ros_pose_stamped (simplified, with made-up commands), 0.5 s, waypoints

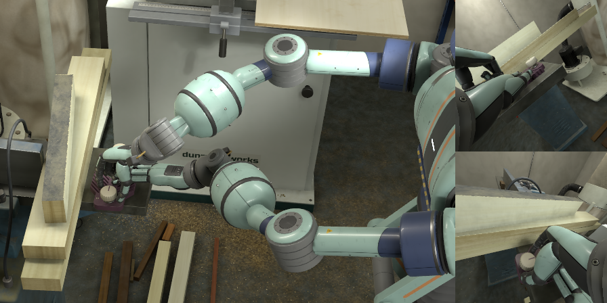R 756 -98 897, 18 22 -96, 77 -63 1, 31, tips 15 14 124, 15 78 125, 6 44 69, -10 40 63. L 665 -161 826, 30 -5 -95, -94 17 -31, 30, tips 55 -104 75, 26 -143 97, 4 -154 101, -18 -145 97. Camera 478 1079 2108, 1 -74 -67, -100 -7 6
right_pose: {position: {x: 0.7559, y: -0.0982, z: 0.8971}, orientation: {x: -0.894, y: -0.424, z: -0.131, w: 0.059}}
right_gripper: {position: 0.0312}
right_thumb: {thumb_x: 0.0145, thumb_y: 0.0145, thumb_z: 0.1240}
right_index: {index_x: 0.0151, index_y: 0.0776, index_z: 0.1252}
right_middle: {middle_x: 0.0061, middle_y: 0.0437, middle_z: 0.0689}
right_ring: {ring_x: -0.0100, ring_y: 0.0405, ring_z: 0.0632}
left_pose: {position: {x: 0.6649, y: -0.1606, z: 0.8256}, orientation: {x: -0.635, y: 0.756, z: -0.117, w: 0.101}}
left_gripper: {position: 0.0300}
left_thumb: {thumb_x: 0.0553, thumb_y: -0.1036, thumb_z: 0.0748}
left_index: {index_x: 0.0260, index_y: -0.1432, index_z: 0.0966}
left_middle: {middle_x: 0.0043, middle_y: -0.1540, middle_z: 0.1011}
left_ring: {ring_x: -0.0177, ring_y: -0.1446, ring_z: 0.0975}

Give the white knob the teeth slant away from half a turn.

right_pose: {position: {x: 0.7598, y: -0.0983, z: 0.8971}, orientation: {x: -0.690, y: -0.723, z: -0.029, w: 0.027}}
right_gripper: {position: 0.0307}
right_thumb: {thumb_x: 0.0148, thumb_y: 0.0159, thumb_z: 0.1239}
right_index: {index_x: 0.0151, index_y: 0.0774, index_z: 0.1252}
right_middle: {middle_x: 0.0061, middle_y: 0.0437, middle_z: 0.0736}
right_ring: {ring_x: -0.0100, ring_y: 0.0405, ring_z: 0.0662}
left_pose: {position: {x: 0.6616, y: -0.1583, z: 0.8121}, orientation: {x: -0.639, y: 0.759, z: -0.091, w: 0.079}}
left_gripper: {position: 0.0149}
left_index: {index_x: 0.0270, index_y: -0.1403, index_z: 0.1006}
left_middle: {middle_x: 0.0055, middle_y: -0.1338, middle_z: 0.1191}
left_ring: {ring_x: -0.0173, ring_y: -0.1397, ring_z: 0.1028}
